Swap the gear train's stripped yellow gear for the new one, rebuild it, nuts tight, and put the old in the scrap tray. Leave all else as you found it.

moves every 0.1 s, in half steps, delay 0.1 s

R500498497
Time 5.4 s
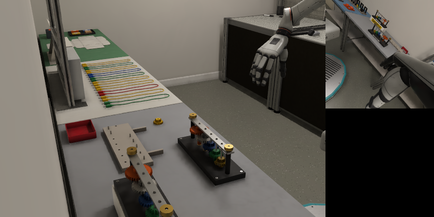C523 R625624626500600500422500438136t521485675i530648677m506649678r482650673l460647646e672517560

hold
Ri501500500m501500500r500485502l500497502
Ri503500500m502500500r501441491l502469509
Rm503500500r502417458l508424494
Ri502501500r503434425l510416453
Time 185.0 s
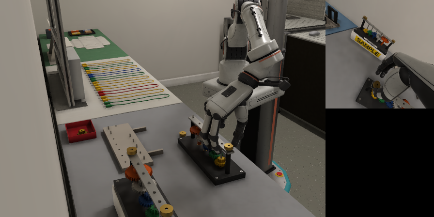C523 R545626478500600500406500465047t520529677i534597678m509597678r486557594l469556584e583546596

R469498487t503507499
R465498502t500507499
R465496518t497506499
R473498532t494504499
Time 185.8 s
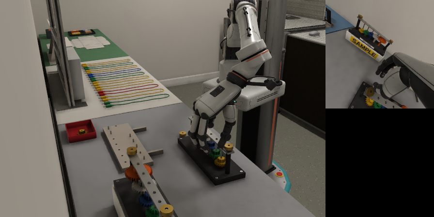C523 R536626481500600499406500466030t523546674i534597678m509597678r486557594l469556584e579542600

R535500498t499490502
R528500484t502493502
R517498476t505496501
R507498472t506500500
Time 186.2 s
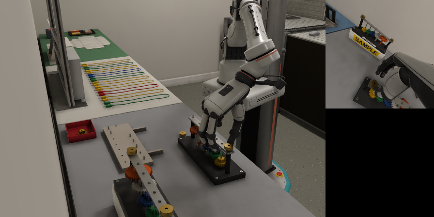C523 R544626481500600500406500465045t514531677i534597678m509597678r486557594l469556584e583543599

R496496471t507503500
R482498475t505506500
R470498486t504508499
R463498501t501509499
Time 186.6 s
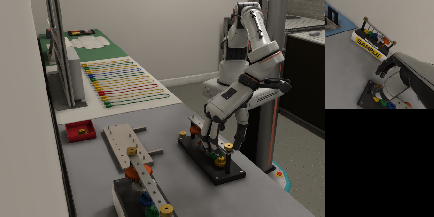C523 R543626475500600500406500465048t522528678i534597678m509597678r486557594l469556584e582549594

R465498518t498508499
R475498534t495506499
R487498544t489506498
R503498547
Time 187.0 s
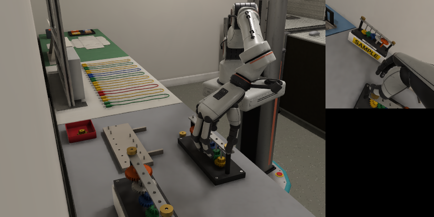C523 R537626476500600500406500466036t535540676i534597678m509597678r486557594l469556584e580547596

R523498535t487493501
R536500516t491489502
R534500499t496489502
R527500486t501490502
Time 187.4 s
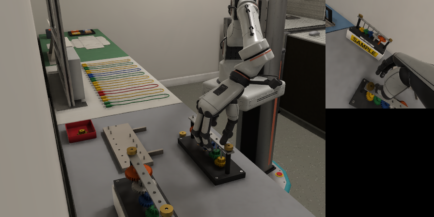C523 R541626483500600500406500465036t514540675i534597678m509597678r486557594l469556584e582540601

R524500486t505494501
R530500501t507498501
R526498509t507501501
R512498507t503503500
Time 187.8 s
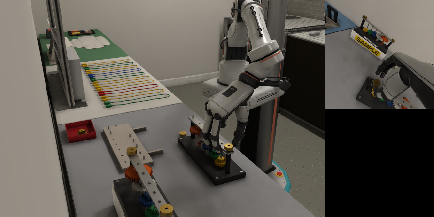C523 R547627481500600500406500465044t519532677i534597678m509597678r486557594l469556584e584541600

Rt502503500
hold
hold
R490494500t500501500
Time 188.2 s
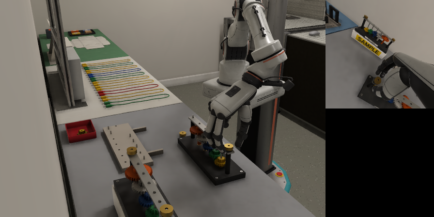C523 R548627482500600500406500465041t521535677i534597678m509597678r486557594l469556584e584541600

R482494493
R484496482
R489498473
R483498473t501503499
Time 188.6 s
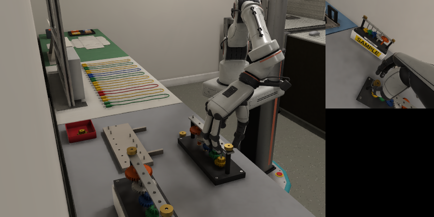C523 R545626479500600500406500465044t520532677i534597678m509597678r486557594l469556584e583546596

R474498478t501505499
R465496492t500507499
R461496510t498509498
R467498527t496509498
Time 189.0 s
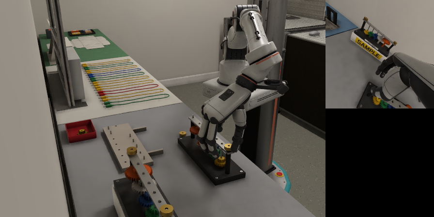C523 R540626474500600500406500465043t527533677i534597678m509597678r486557594l469556584e580550594

R480498540t491507498
R499498546t487501500
R518498538t491496501
R532500524t494492501
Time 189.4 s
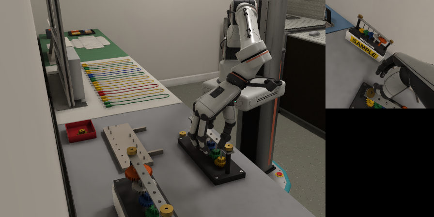C523 R536626481500600500406500466031t520545675i534597678m509597678r486557594l469556584e580541600

R535498508t499493501
R532498493t502493502
R525498479t505493502
R517500470t507496501
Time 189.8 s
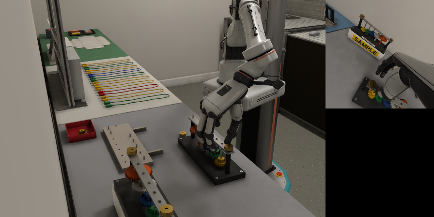C523 R543626482500600500406500465041t513535676i534597678m509597678r486557594l469556584e582542599

R508500468t509500500
R491498470t508504500
R475496477t505506500
R464496494t502505500
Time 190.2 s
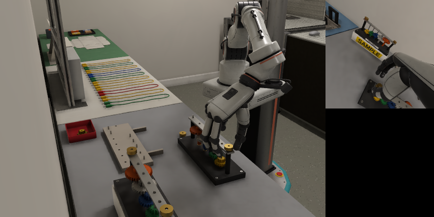C523 R544626476500600500406500465045t522531677i534597678m509597678r486557594l469556584e582548595

R460496511t500505499
R469496529t497504499
R483498540t493503499
R500498547t490499500
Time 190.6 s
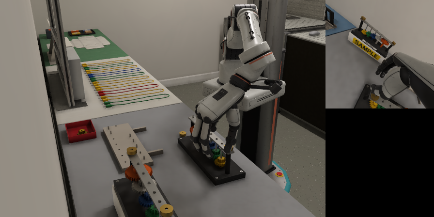C523 R536626477500600500406500465035t529541676i534597678m509597678r486557594l469556584e579546597

R518498541t492495501
R535500526t493491502
R541498510t497491502
R538500492t501492501
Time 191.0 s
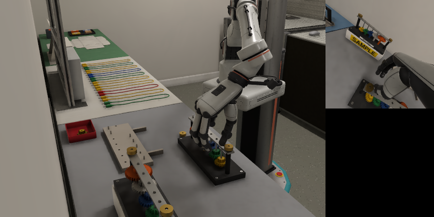C523 R538626483500600499406500465035t518541676i534597678m509597678r486557594l469556584e580540601

R526498478t503496500
R514498470t504499500
R505498468t505502500
R488496470t505505500
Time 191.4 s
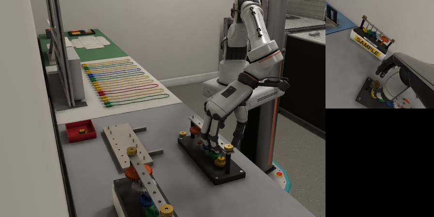C523 R544626479500600500406500465046t518530677i534597678m509597678r486557594l469556584e583544598

R475498477t503505499
R464498494t501506499
R460498511
R467496530t496504500
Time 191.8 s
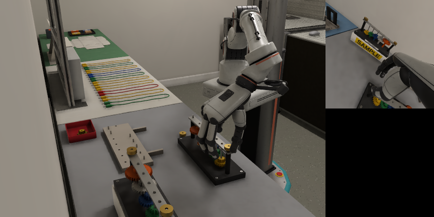C523 R539627474500600500406500465041t526535677i534597678m509597678r486557594l469556584e580550594

R481496542t493502500
R502496545t491498500
R520498542t493495500
R535500526t495492501
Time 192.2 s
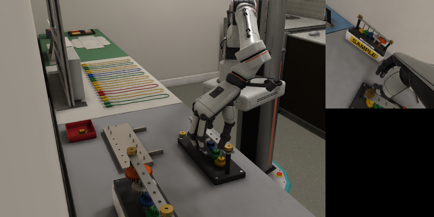C523 R536626481500600500406500465033t521543675i534597678m509597678r486557594l469556584e580541600

R541498510t499492501
R535500492t501495501
R528500482t504495501
R527500489t505498501
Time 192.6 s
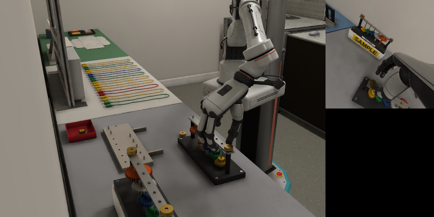C523 R543626482500600500406500465043t516533676i534597678m509597678r486557594l469556584e583542599

R527500504t505501501
R518498510t502503500
hold
Rt500502499
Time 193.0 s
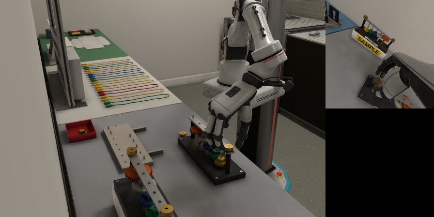C523 R548627481500600500406500465043t521533677i534597678m509597678r486557594l469556584e584541600

hold
R502498504500496500500t500503500i500497500m500496500
R502500504497476503500t500504500i500496500m500495500
R502500504496454507500t500504500
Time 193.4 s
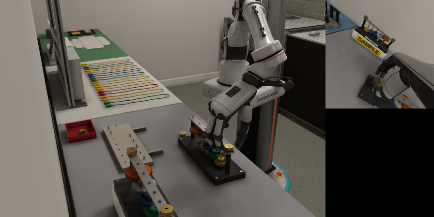C523 R548627481500600500407500464039t521536676i534596678m509596678r486557594l469556584e584541600

R502498507495438506500t500505499i500497499m500497499r500500499
R502498507497430500500t500501500i500499500m499500500r499500500
R501498506498434499500t500505499i499497500m500497499r500500499l501500499
R497496503497442497500t500498500i500501500m500501500r500501500l501500500
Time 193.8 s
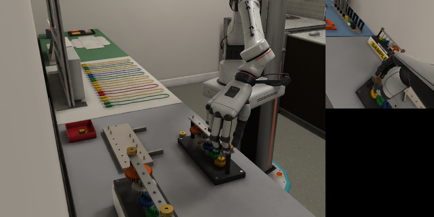C523 R548628482496600498436496423030t522541676i534592678m509592678r486557594l469556584e580531610

R499494502497454497500t500503500i500496500m500496500r500500501
R497494503497464497500t500502501r500500501
R500496503497476497500i500496500m500495500
R499496504497488497500t500504500i500495500m501500500
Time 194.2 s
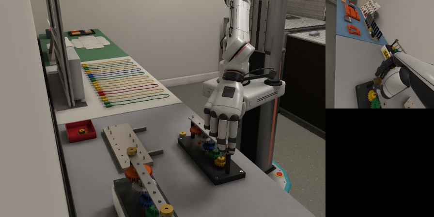C523 R548627482497600497462496408024t522543676i534589678m509589678r486557594l470555584e577529612

R500496503498496499500t500505500m500501500
Rt499500500i500495500
Rt500508498i499497499m499495499r500500498l500500499
Rt501516495i499494497m500491497r500500496l500500496
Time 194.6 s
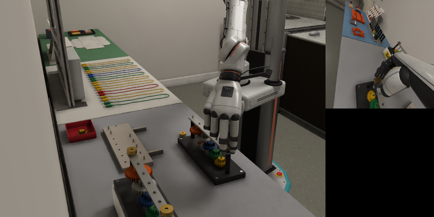C523 R548627482498600496467495406020t522545677i534585678m509588678r486557594l470556584e576529613

R500498503500504500500r500500496l501500496
R500498503500512500500t501517495i499493498r500500496l501501496
R500498503500520500500t500519494i498492497m499491496r500500496l501501496
R500498503500528500500t501521493i498491497m499490496r500500496
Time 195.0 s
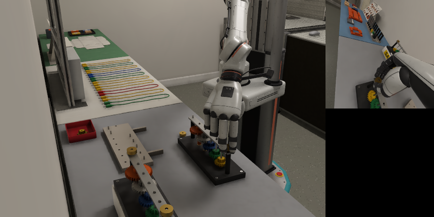C523 R548627482498600496461496408017t522547676i534584678m509587678r486557589l470556579e577529613

R500498503500536500500t502523492i498490496m499488495r500501496l500501497
R500496503500540500500r500501496l500501497
R500496503500542503500i498490497r499501496l500501497
R500496503500540503500r499501497l500501497
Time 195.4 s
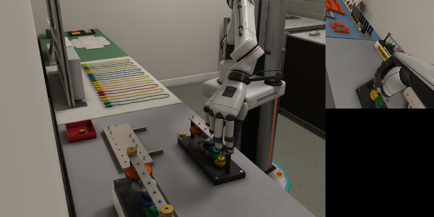C523 R548627482498600496434496425017t522548676i534584677m509587678r486558583l470558575e581531610

R500496503502530501500
R500496503502514501500r500502498l500501499
hold
R499496504
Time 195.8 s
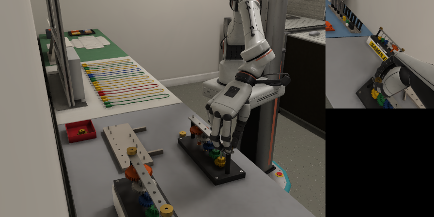C523 R548627481497600497424495435017t523548676i534584678m509587678r486559581l469559573e582533608

R499496504500500500500t501522492r499502499
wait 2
R499496504500520500500
R499496504500538500500
R500496503502544501500
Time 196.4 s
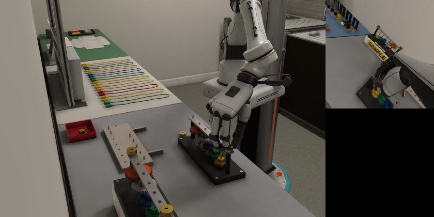C523 R548627481497600497415495447017t523548676i534584678m509587678r485561580l469559573e584535605

R500496503502542501500
R499496504502526501500
Rt500522493
R499496504
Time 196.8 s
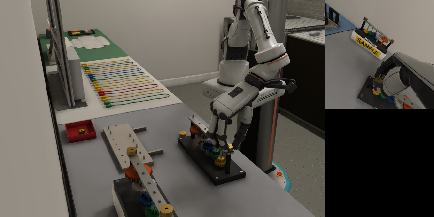C523 R548627481496600498406495465017t523548676i534584678m509587678r485561580l469559573e585540600

hold
R499496504500500500500t500517495i499492498m500491497
Rt500506498i500497499m500497499
R499496504500502500500t500499500i500501500m500501500
R499498504500500500500t500499500i499502500m500501500
R499498504500492500500t500499500i499502500m500502500
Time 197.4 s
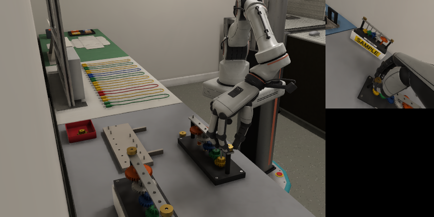C523 R548627481496600498406495467020t523545676i534585678m509588678r485561580l469559573e585541600

R502498504500474500500t500499500i500502500m500503500
R502498504500452500500t499495500i500507500m500506500r500499502l500499502
R502496504501436498500t498494500m500504500r500500505l500500504
R499496504500428497500t498496500r500499506l500499505
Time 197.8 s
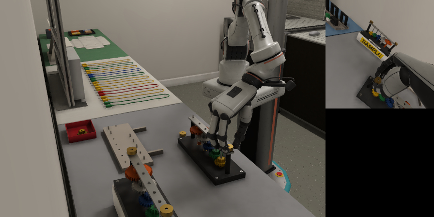C523 R548628482496600498417495444029t523541677i534591678m509593678r485560581l468559574e583534607

R500496503497432497500r501495506l502496505
R499496504497442497500r501496506l502497505
R500496503497454497500t500506500i500495500m500495500r500499507l501499506
R499496502496464499500t500505500
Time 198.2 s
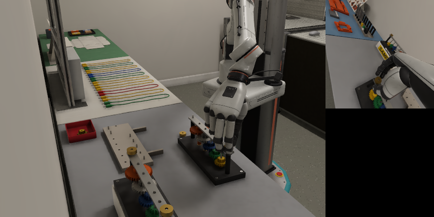C523 R548628482497600498449497414034t521539677i533593678m509594678r486556589l470555580e579530611

R500494503496474499500t500505500i500495500m500495500
R500496503498486499500t500504500i500495500m500495500
Rt500504500i500495500m500495500
R500498503498500499500t500499500i500494500m500500499
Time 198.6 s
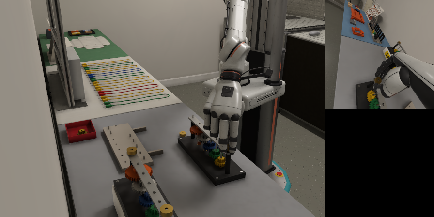C523 R548627482498600496467496406022t522544677i534587678m509588678r486557593l470556584e576529613

R500498503t500509498i499497499m500496498r500500499l501500499
R500498503t501518494i499493497m499491496r500500496l501500496
R500498503500502500500t502526491i498489495m499487495
R500496503500512500500r500500496l501501496
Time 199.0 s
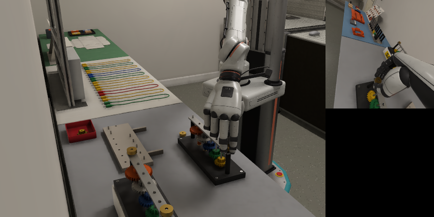C523 R548627482498600496467496406019t522546677i534585678m509587678r486557592l470556583e576529613

R500496503500522500500i498489496m499487495r500500496l501501496
R500496503500528500500r500501496
R500496503500534500500r500501496l500501497
R500496503500540500500m500487495r500501496l500501497
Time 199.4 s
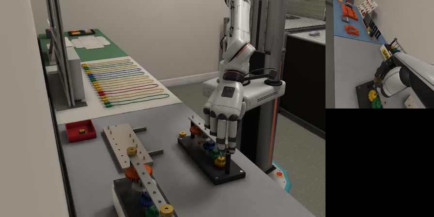C523 R548627482499600496450496413017t522548676i534584677m508587678r486557586l470557577e579530612

R500496503500542503500
R500496503500540503500t501523493r500501497l500501497
R500496503500532503500
R500496503502516501500r499502498l500501498
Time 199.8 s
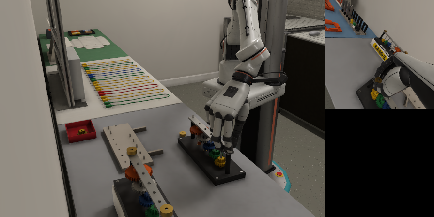C523 R548627481497600496429495430017t522548676i534584677m509587678r486558582l470558574e582532609

R499496504
hold
Rt501523492r500502499
R499496504500508500500
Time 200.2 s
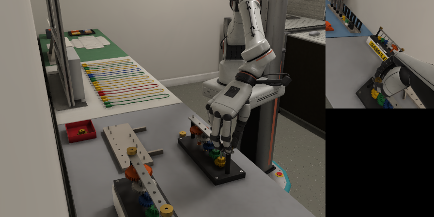C523 R548627481497600497424496436017t522548676i534584677m509587678r486560580l469559572e582533608

R499496504500526500500
R499496504500540500500
R500496503500544500500
R499496504502536501500
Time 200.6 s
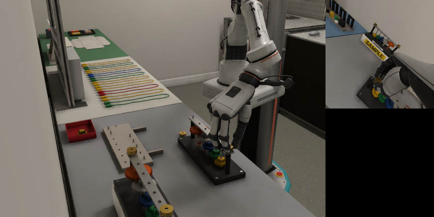C523 R548627481497600497411496454017t522548676i534584678m509587678r486561580l469559572e585538602

R499496504502518501500
hold
hold
R499496504502500501500t500519494i498492498m499489496
